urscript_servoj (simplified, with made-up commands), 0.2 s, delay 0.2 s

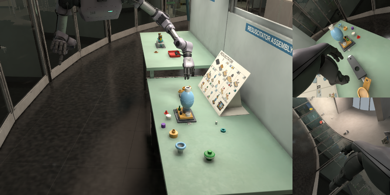R joints -20 14 135 -23 -35 16, 450 -343 472, 69 -31 -66, 71 12 69, 96, tips 15 -12 123, 26 105 124, 5 106 125, -16 106 122, -40 102 103. L joints -25 54 91 77 -33 -37, 340 524 171, 0 0 -100, -93 38 0, 57, tips 15 -11 124, 24 -83 126, 5 -83 125, -11 -40 66, -27 -38 59. Torso joints 645. Base. Camera 1895 -446 916, -82 34 -45, 39 92 -2
right: servoj([-0.3534, 0.2414, 2.3499, -0.3956, -0.6195, 0.2772])
right: rq_move(0)
right: set_thumb([0.015, -0.012, 0.123])
right: set_index([0.026, 0.105, 0.124])
right: set_middle([0.005, 0.106, 0.125])
right: set_ring([-0.016, 0.106, 0.122])
right: set_little([-0.040, 0.102, 0.103])
left: servoj([-0.4311, 0.9398, 1.5930, 1.3401, -0.5767, -0.6433])
left: rq_move(104)
left: set_thumb([0.015, -0.011, 0.124])
left: set_index([0.024, -0.083, 0.126])
left: set_middle([0.005, -0.083, 0.125])
left: set_ring([-0.011, -0.040, 0.066])
left: set_little([-0.027, -0.038, 0.059])
set_torso([0.645])
set_base([0.000, 0.000, 0.0000])

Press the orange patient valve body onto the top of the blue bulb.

right: servoj([-0.3522, 0.2395, 2.3493, -0.3977, -0.6196, 0.2760])
left: servoj([-0.4663, 0.8666, 1.4248, 1.4558, -0.4619, -0.7946])
left: set_index([0.024, -0.082, 0.126])
left: set_ring([-0.012, -0.040, 0.066])
